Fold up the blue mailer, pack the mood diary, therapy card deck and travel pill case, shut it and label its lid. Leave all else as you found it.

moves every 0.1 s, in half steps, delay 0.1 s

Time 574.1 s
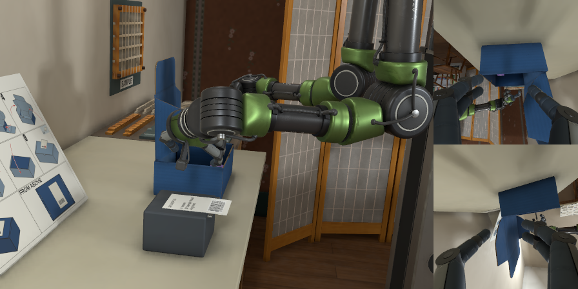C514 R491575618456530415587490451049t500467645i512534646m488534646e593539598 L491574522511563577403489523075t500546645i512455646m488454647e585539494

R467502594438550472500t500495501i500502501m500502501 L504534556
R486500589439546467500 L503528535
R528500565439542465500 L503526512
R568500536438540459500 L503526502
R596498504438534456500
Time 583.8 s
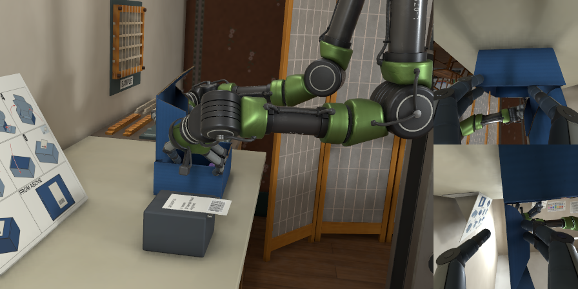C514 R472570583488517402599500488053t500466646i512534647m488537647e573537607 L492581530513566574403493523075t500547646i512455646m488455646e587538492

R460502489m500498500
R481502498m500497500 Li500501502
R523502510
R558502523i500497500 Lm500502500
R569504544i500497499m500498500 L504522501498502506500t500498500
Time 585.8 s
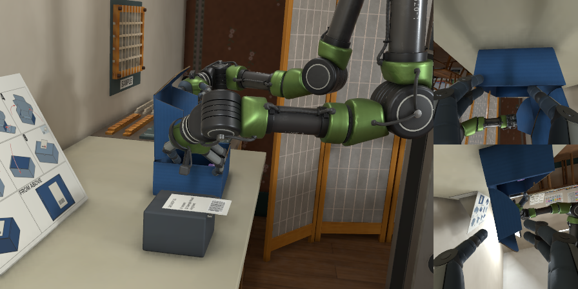C514 R482555607491517402597478488062t500460646i512539647m488538647e575537611 L492581530512567574403493522074t500546646i512455646m488455646e587538492

R470432467491500414500 Lt500498500i500499502m500500501
R465438460489502413500
R463442456491502411500
R462444455491502411500
R463448453491500417500
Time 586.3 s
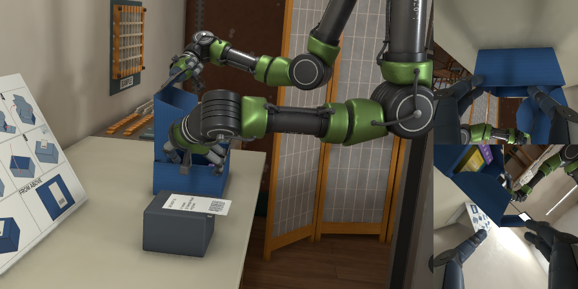C514 R476541599499511401566425491063t500460646i512540647m488539647e564534614 L491581530512566574403493523074t500546646i512455647m488455647e587538492

R471466447494500439500
R481486440
R489504436
R498510435500500500500 Lt500499500i500499501m500501500
R527516450501500511500
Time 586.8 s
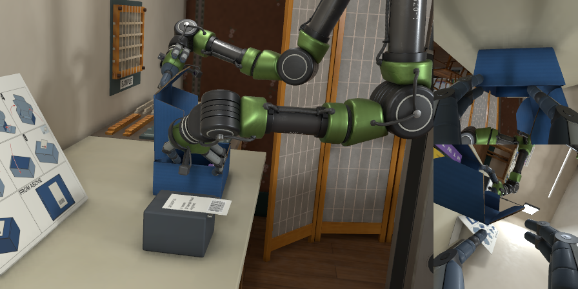C514 R472538588502508400544410494063t500460646i512540647m488539647e558532613 L491581530513566574403493523074t500546646i512455647m488455647e587538492

R560522466503500525500
R583524481504500541500
R588522488506500553500
R587522489506500561500
R584528490506500563500i500499500 Lt500499500
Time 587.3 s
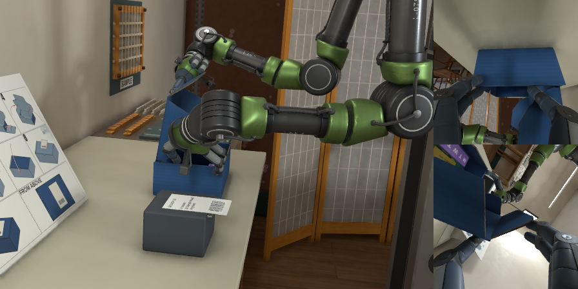C514 R486542583499512401567427491063t500459646i512540647m488539647e577538606 L492581530513566574403493523074t500546645i512455646m488455647e587538492

R583536489508500565500
R580546489508500565500
R580556486507498562500
R575564485507498559500 Lt500501500m500501500
R555558488506500561500t500504500i500497500m500497499 Lt500502500
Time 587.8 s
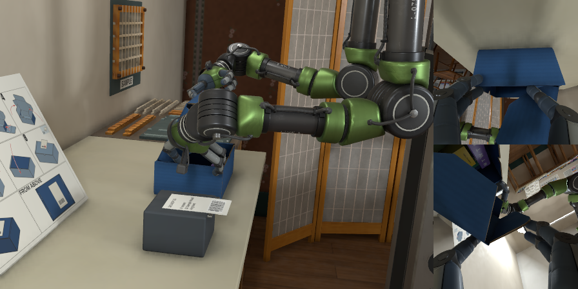C514 R502551581493516402593466488065t500457646i512540647m488539647e600539596 L492581530515567573404493526074t500545645i512454646m488455646e586538492

R531546493507500562500t500508499i500493499m500493499 Li500500502
R512546497507500562500t500512499i500490499m500491499
R496550499507500559500t500508499i500493499m500495499 Lt500501500
R472558503504500544500t500507500i500492500m500495500
R452566506
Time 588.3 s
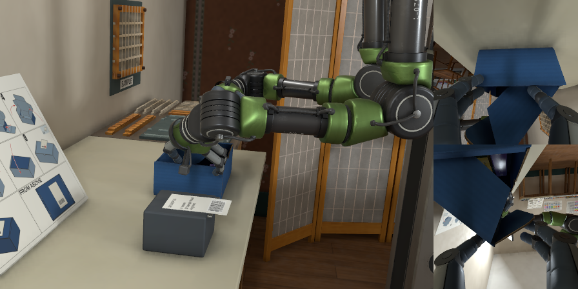C514 R505560580486517402599509487051t500465645i512536646m488531646e605538593 L492581530513567573403493524074t500546646i512455646m488456646e587538492

R455558505502502514500t500501500i500493500
R473548502503502512500t500499500i500493499m500500501 Lm500498500
R490536500503502515500m500501500
R498530499503500515500t500498500i500495499 L502520501m500498500
R501524498503500512500i500495500m500501500 L501508498
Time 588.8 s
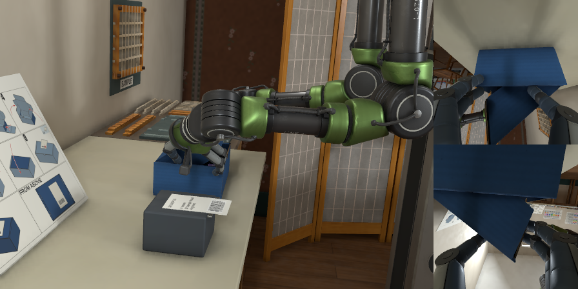C514 R500570581484516403597520487051t500465645i512536646m488530646e600539596 L492581530513567573403493523074t500546645i512455647m488456647e587538492

R503520500501500508500i500496500 L501498496m500497500
R504516498501500506500m500501500 L500490487i500498501
R506514499m500501500 L499484476
L499478459m500496500
Rt500501500 L502474446i500500499m500499500
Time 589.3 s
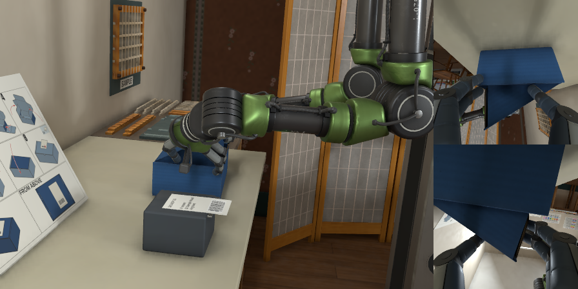C514 R501573580483516403596524487054t500462645i512537647m488531646e600539596 L492579528512567573403492523076t500547646i512454648m488454647e588538493

L506468428i500501499m500501500
R501502498500500500500 L508462422
L507470439
L504482465
R500500500
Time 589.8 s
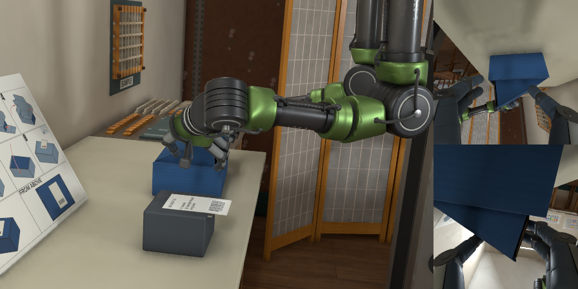C514 R502573580483516403596525487055t500461645i512537647m488531646e600539596 L492573514511567573403491523075t500547646i512455647m488454647e586538495

hold
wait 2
R503502500501500493500
R503504500500498487500
R504506501498498483500
R504506501498496480500
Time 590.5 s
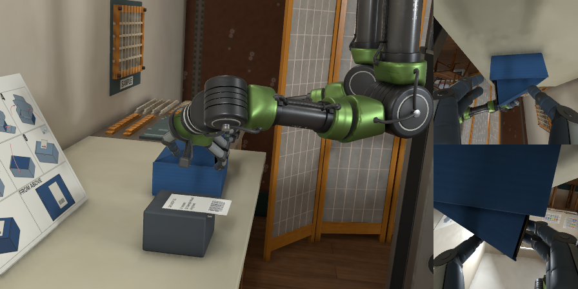C514 R502573580484517403597521488056t500461645i512537647m488531646e600539596 L492572514511567573403491523075t500547646i512455647m488454647e585538495

R504506501498496480500
R504506501498496480500
R504506501498496480500
R506508502499498479500
R507508501499498479500
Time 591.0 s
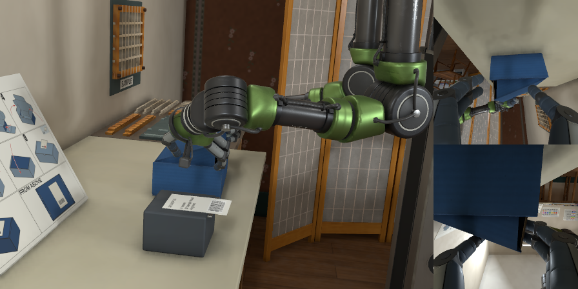C514 R503574580488516402599510489055t500461645i512535647m488531646e600539596 L492573514511567573403491523075t500547646i512455647m488454647e585538495

R510510500499498476500
R510512500499498476500
R512512501500500474500t500499500i500506500m500508500
R510512500499500479500i500506500
R508512499499500482500i500505500m500506500
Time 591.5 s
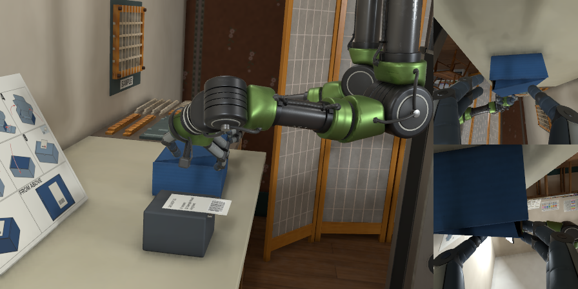C514 R504576581491517402599494490054t500461645i512533646m488532646e599539596 L492573514511567573403491523075t500547646i512455647m488454647e585538495

R508512499498500486500t500499500i500503500m500503500
R506514499500500487500m500502500
R506510499
R503502500499500494500
R503488500
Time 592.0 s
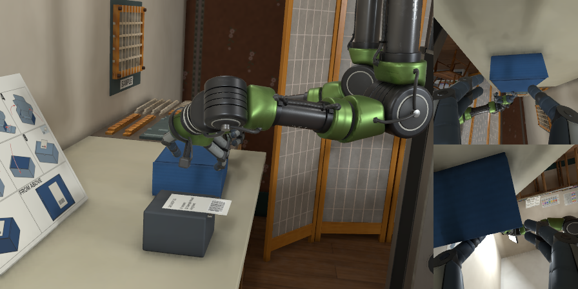C514 R505579580493517402598483490064t500458645i512539647m488539646e599539596 L492573514511567573403491523075t500547646i512455647m488454647e585538495

R505472504
R504452524t500501500
R505440545
R505452542
R503472525
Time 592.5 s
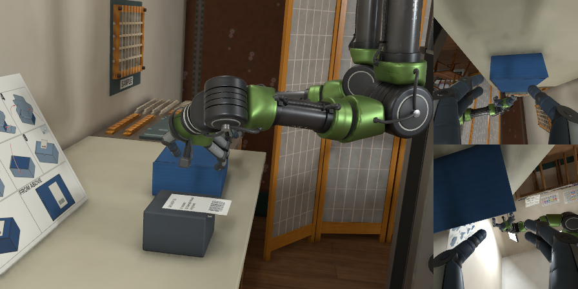C514 R506573583493517402598482490063t500459645i512539647m488540646e600539596 L492573514511567573403491523075t500547646i512455647m488454647e585538495

hold
hold
hold
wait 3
R504498501
R507498501
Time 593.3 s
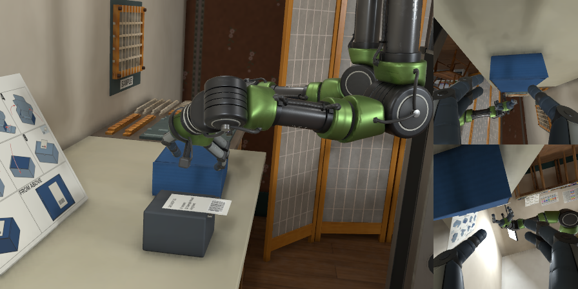C514 R506569587493517402598482490063t500459645i512539647m488540646e599539596 L492573514511567573403491523075t500547646i512455647m488454647e585538495

hold
hold
hold
hold
B498501500
B490506500
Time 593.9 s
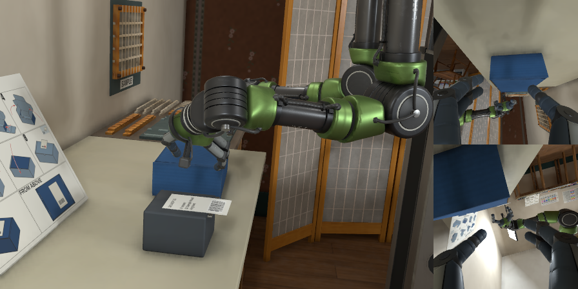C514 R507569587493517402598482490063t500459645i512539647m488540646e600539595 L492573514511567573403491523075t500547646i512455647m488454647e585538494

B479513500
B468521500
R509494492 B459527500
B451531500
B447533500
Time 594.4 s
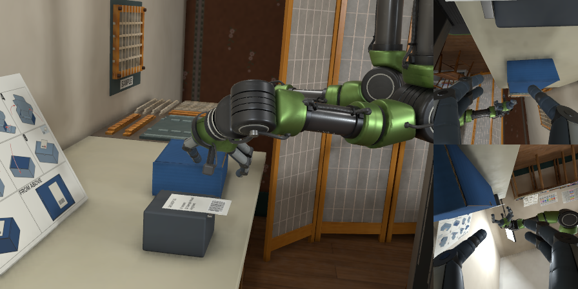C514 R523569573493517402598482490063t500459645i512539647m488540646e616539581 L508572500511567573403491523075t500547646i512455647m488454647e601538481

B446534501
B448533501
B453530500
B460525500
B469520500
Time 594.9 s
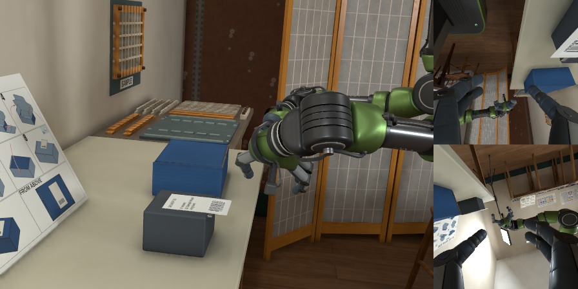C514 R546569552493517402598483490063t500459645i512539647m488540646e638539561 L532572479511567573403491523075t500547646i512455647m488454647e624538460

B480513500
B491505500
L495502506
hold
hold
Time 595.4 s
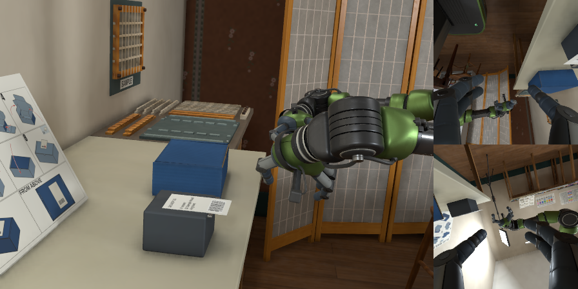C514 R550569548493517402598482490063t500459645i512539647m488540646e643539557 L536573475511567573403491523075t500547646i512455647m488454647e629538456

hold
hold
R484480510501478518500t500504500i500496500m500496500 L500498497477512523500t500496500i500504500m500504500
R458466528500458536500t500512500i500488500m500488500 L493500499455526544500t500488500i500512500m500512500
R429466548503440548500t500512500 L488502503437538560500t500488500m500512500
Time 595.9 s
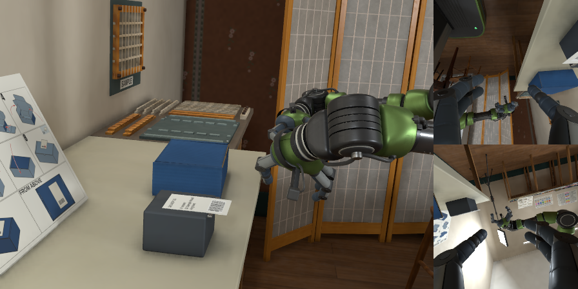C514 R548567550501517401600490500056t500463645i512536647m488536646e637539561 L536573475508575566406484530068t500543646i512458647m488458647e630538456

R415480560508436552500t500504500i500497500m500497500 L485502503434544565500t500488500i500512500m500512500
R407490564512434555500t500514497i500489498m500489498 L486502502431548565500t500488500i500512500m500512500
R404492564517436556500t500503500i500498500m500498500 L488502499432550564500t500496499i500503499m500503499
R405490563522438556500t500515496i500488498m500489498 L492504497432552561500t500485496i500512497m500512497
R406490561527442557500t500497501i500501501m500501501 L491504495432554558500t500496500i500504500m500505500
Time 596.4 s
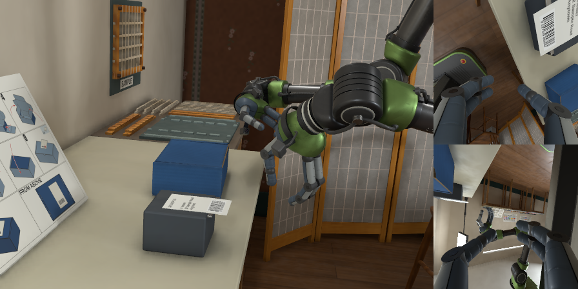C514 R530565563536533413586525545032t500476644i512525646m488525646e599530581 L532574474483595524435470570039t500528645i512472646m488472646e639537454

R408490562531444557500 L490506497430556557500t500488497i500510498m500509498
R408490562537448560500 L488506499430556557500t500503502i500499501m500499501
R408490562543452559500 L488508499430558554500m500499501
R411490562547458560500 L490510497429560551500
R412490561548458558500 L489510494429560548500
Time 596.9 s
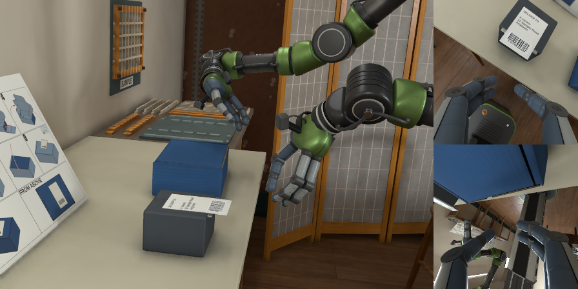C514 R511565577543569442550536579036t500473645i512526647m488526647e572510590 L528576473448585492479496598032t500525645i512476646m488476646e647534449

R412492561551460558500 L488510493427560547500
R412492561554462558500 L488510493426560546500
R415496560556468559500 L487510495424560545500
R422506554557474560500 L488512493422560541500
R434518545557480557500 L486512492421560539500
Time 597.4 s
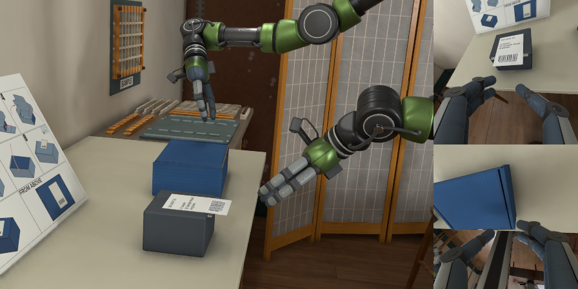C514 R492565591518597483516514598036t500473645i512526647m488527647e566504588 L524578472418555484513546588033t500525646i512476646m488476647e652532445

R458518531541488542500 L486512492420558537500
R480510515523494523500 L485510490420558537500
L485510490417558534500
L483510489417556531500
L483512489415556530500
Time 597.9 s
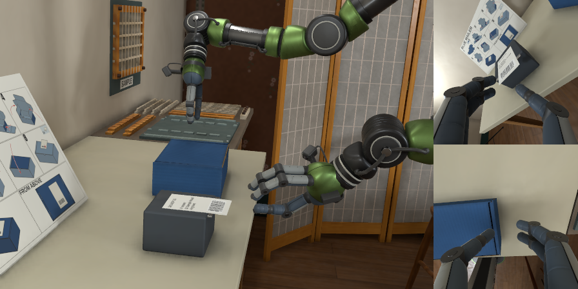C514 R486567596500600502509498600036t500473645i512526647m488527647e570509584 L520579470403524500522590538033t500525646i512476646m488476647e653532445

L483510489419552525500
L489506491440536519500
R501498498 L495502496
L501502498489506504500
hold
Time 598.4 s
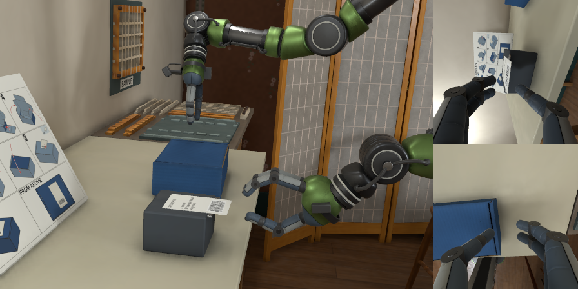C514 R486567596500600502510498600036t500473645i512526647m488527647e570509584 L518581469402514516514599497033t500525646i512476646m488476647e652532447

hold
R503498500 L501498498
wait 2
L476506504
L454512510
L446514511
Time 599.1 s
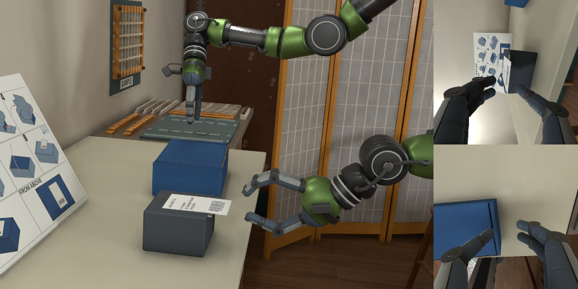C514 R486567596500600502510498600036t500473645i512526647m488527647e570509584 L516581470402514516514599498033t500525646i512476646m488476647e649534448

L454510507
L463504504
L472502503
L480500502
hold
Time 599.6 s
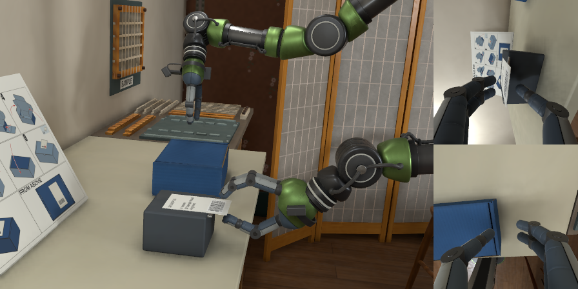C514 R486567596500600502510498600036t500473645i512526647m488527647e570509584 L507583471402514516514599498033t500525646i512476646m488476647e641536449

hold
hold
hold
Lt500496500i500503500m500504500
Lt500495500i500504500m500505500
Lt500495500m500505500
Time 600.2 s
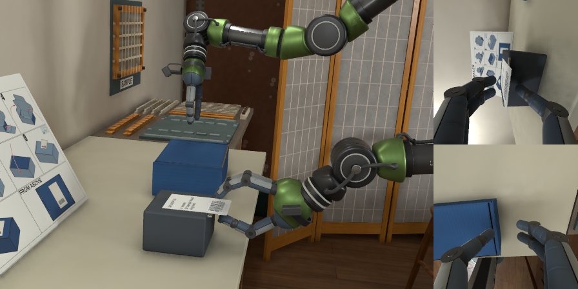C514 R486567596500600502510498600036t500473645i512526647m488527647e570509584 L506583471402514516514599498028t500523646i512477646m488478647e641536449

Lt500495500i500504500m500505500
Lt500495500i500504500m500505500
Lt500495500i500504500m500505500
Lt500495500i500504500m500505500
Lt500495500i500504500m500505500
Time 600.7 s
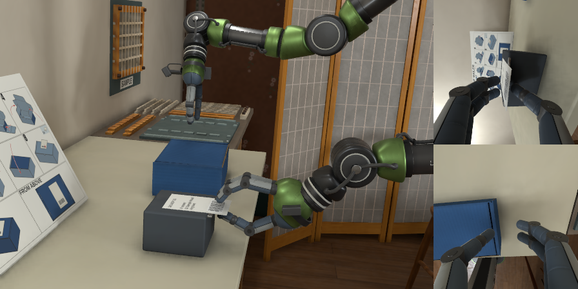C514 R486567596500600502510498600036t500473645i512526647m488527647e570509584 L506583471402514516514599498016t500516646i512482646m488484647e641536449

Lt500495500i500504500m500505500
Lt500495500i500504500m500505500
Lt500495500i500504500m500505500
Lt500495500i500504500m500505500
Lt500495500i500504500m500505500
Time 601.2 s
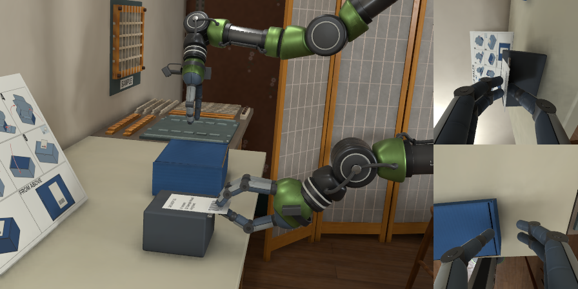C514 R486567596500600502510498600036t500473645i512526647m488527647e570509584 L506583471402514516514599498002t500509646i512488646m488492647e641536449

Li500504500m500504500
Li500504500m500501499
Lt500498499i500504500
Li500501500m500503499
Lt500494498i500502499m500506498
Lt500494497m500507498
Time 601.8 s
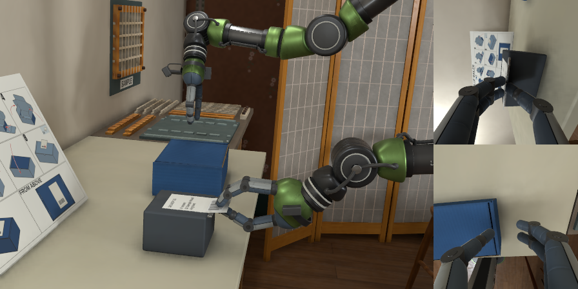C514 R486567596500600502510498600036t500473645i512526647m488527647e570509584 L506583471402514516514599498000t500507646i512492647m488492647e641536449

hold
Li500503499
Lm500506498
Lt500495498
hold
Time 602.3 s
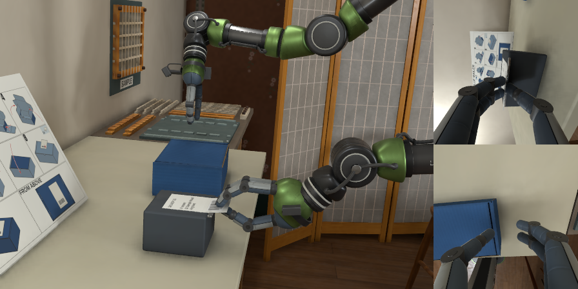C514 R486567596500600502510498600036t500473645i512526647m488527647e570509584 L506583471402514516514599498000t500506646i512492646m488493647e641536449

hold
L503494500
L503492500
L503488500
L503484500
L503470500
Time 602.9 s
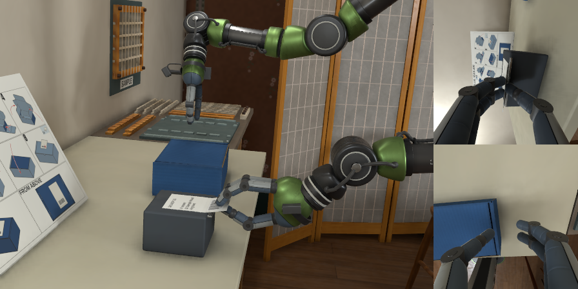C514 R486567596500600502510498600036t500473645i512526647m488527647e570509584 L506582471402514516514599498000t500507646i512492647m488493647e641536449

L503454500
L503442500
L501436498
L501436498
L501440498
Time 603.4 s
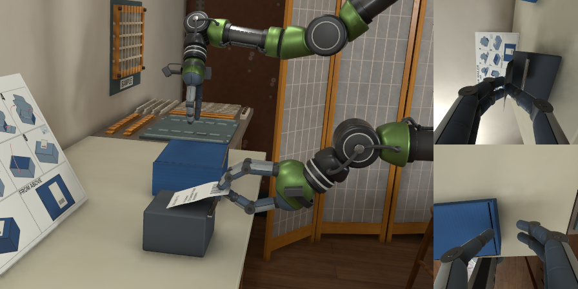C514 R486567596500600502510498600036t500473645i512526647m488527647e570509584 L506572471402514516514599498000t500506646i512492647m488493647e643536449

L501458498i500504498m500504498
hold
hold
hold
L502498501
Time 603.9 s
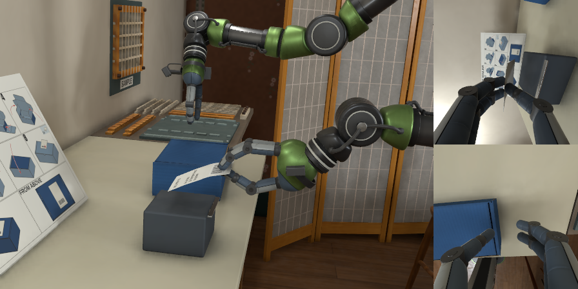C514 R486567596500600502510498600036t500473645i512526647m488527647e570509584 L506566471402514516514599498000t500506646i512492646m488493647e643536449

hold
hold
L499486537500498497500
L495474575499498494500
L490472614501498493500
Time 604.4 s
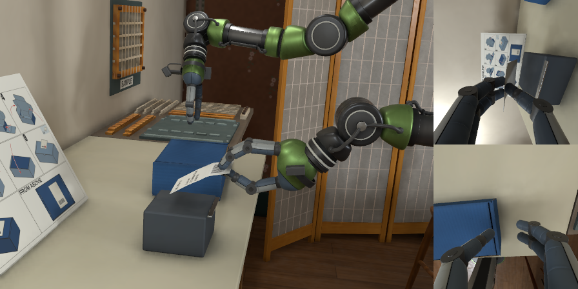C514 R486567596500600502510498600036t500473645i512526647m488527647e570509584 L506565474402515516515599498000t500506646i512492646m488493647e641536447

L489482631499498492500
L489492641499498492500
L489496644499498492500
L489496644499498492500
L489496644500498490500
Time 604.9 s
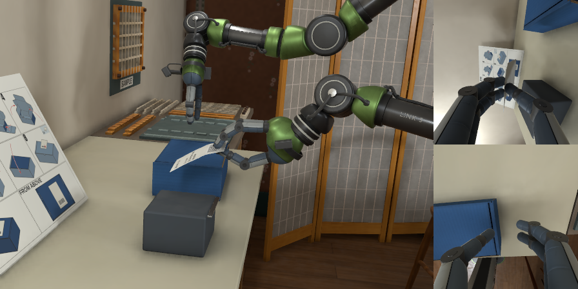C514 R486567596500600502510498600036t500473645i512526647m488527647e570509584 L504562502403521513521598497000t500506646i512492646m488493647e625539448

L489496644500498490500
L490498642500498490500
L490498642499498492500
L490496642499498492500
L489496644499498492500
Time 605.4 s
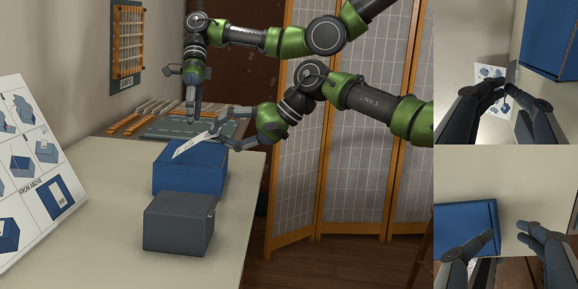C514 R486567596500600502510498600036t500473645i512526647m488527647e570509584 L501562531404527511527596497000t500506646i512492646m488493647e607538465

L489496644500500490500
L490496642499500489500
L489496634499500489500
L494496595
hold
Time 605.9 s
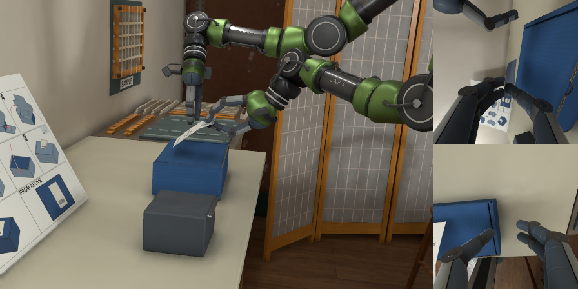C514 R486567596500600502510498600036t500473645i512526647m488527647e570509584 L499562561406533509533594496000t500506646i512492646m488493647e595530487

L502498514501500498500
hold
hold
hold
hold
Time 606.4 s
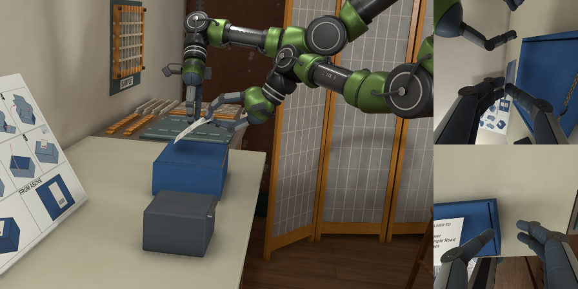C514 R486567596500600502510498600036t500473645i512526647m488527647e570509584 L499562565406534509534594497000t500506646i512492646m488493647e594529489

hold
L500498497
hold
hold
L498510496500502500500
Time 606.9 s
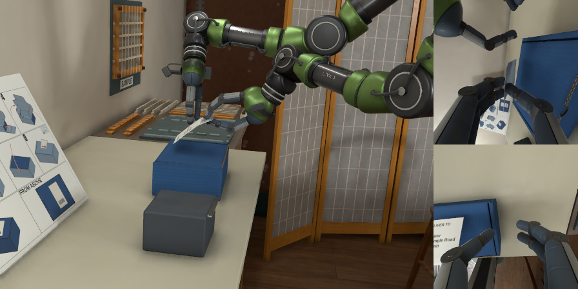C514 R486567596500600502510498600036t500473645i512526647m488527647e570509584 L499562565406534509534594497000t500506646i512492646m488493647e594529489

L497524495
L495534493500504500500
L496534492501504498500
L501528493499504489500
R502498491 L505522497497502478500
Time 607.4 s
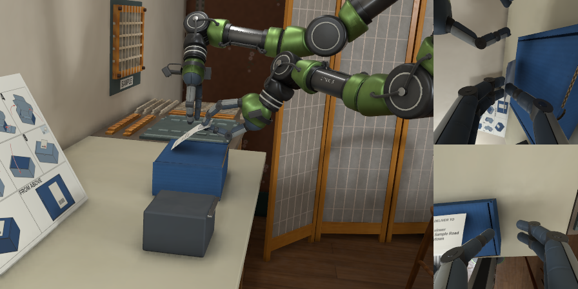C514 R486567596500600502510498600036t500473645i512526647m488527647e570509584 L498567564407535511534594496000t500506646i512492646m488493647e594529488

R496502466 L507516498496500469500
R491506437 L507516498497500465500
R485510415 L505514497496500466500
R483510405 L505514497498500468500
R483508402 L505514497498500470500
